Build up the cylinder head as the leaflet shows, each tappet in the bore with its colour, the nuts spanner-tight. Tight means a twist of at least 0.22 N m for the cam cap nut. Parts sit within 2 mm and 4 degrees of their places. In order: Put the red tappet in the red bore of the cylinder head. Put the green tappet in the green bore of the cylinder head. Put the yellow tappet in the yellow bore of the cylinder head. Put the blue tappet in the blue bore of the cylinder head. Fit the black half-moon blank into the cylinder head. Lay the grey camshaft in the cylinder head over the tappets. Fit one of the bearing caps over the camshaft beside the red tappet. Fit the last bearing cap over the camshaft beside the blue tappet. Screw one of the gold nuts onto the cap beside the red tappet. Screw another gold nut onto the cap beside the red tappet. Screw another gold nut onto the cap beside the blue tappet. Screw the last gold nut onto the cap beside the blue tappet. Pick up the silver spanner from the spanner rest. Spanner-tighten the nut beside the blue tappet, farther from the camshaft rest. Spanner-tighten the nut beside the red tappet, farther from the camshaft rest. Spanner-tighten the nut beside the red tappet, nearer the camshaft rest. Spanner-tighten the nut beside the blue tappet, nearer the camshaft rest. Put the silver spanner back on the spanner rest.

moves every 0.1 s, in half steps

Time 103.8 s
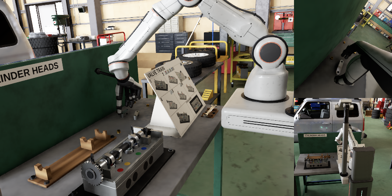C517 R465608567486599504535501593094t521509677i534624678m509624678r486557594l469555584e544480510

R501524502502500499500
R504514499
R504502499500500500500
hold
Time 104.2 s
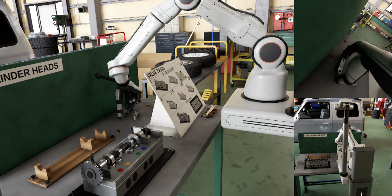C517 R465612567487599505535500594094t521509677i534624678m509624678r486557594l469555584e542482510

R503498501
hold
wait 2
Rt500507500i500495500m500495500
hold
